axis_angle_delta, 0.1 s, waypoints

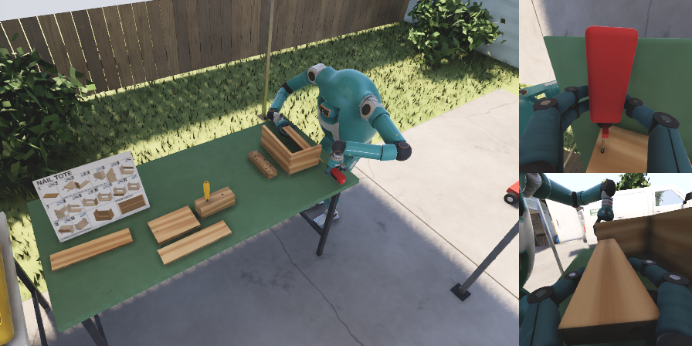R 334 -80 67, 4 100 -1, 100 -4 -7, 40, tips 0 -32 145, 12 38 146, -12 12 141. L 336 314 70, -26 -16 -95, 97 -2 -26, 35, tips 0 27 145, 12 -25 146, -12 -25 145. Base. Camera 1496 1254 1359, -42 -60 -68, -84 53 5

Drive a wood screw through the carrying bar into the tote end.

right position: -0.1 0.9 0.2; rotation: 0.02 0.99 -0.13 2.6; gripper: 2.5; thumb: 0.0 2.7 -0.9; index: 0.0 -3.0 -0.6; middle: 0.0 -0.2 -0.1
left position: 0.0 -0.9 0.1; rotation: -0.72 -0.28 -0.63 1.6; gripper: 2.0; thumb: 0.0 -4.2 -2.3; index: 0.0 3.1 -1.3; middle: 0.0 3.1 -1.2
base: 0.1 0.0 0.0
